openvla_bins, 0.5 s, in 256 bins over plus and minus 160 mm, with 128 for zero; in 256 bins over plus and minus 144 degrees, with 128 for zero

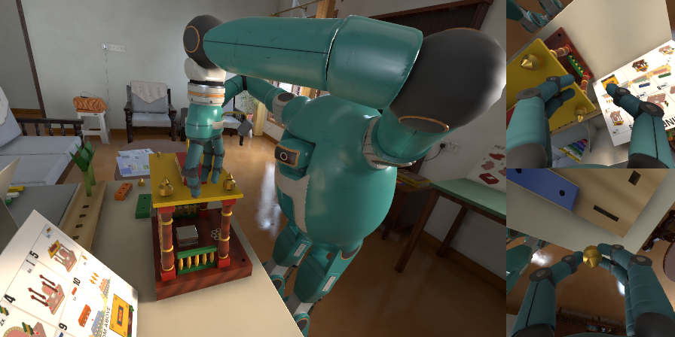R -218 -22 1049, -12 91 39, -75 -34 57, 18, tips 0 -17 145, 12 17 146, -12 18 147. L -95 25 443, -12 92 39, -21 36 -91, 46, tips 0 32 145, 12 -31 146, -12 -31 146. Base. Camera 539, 12 -92 -38

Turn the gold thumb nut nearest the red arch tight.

150 100 41 132 99 116 6 128 128 128 128 128 128 128 128 128 71 97 143 132 99 116 94 128 128 128 128 128 128 128 128 128 128 128 128
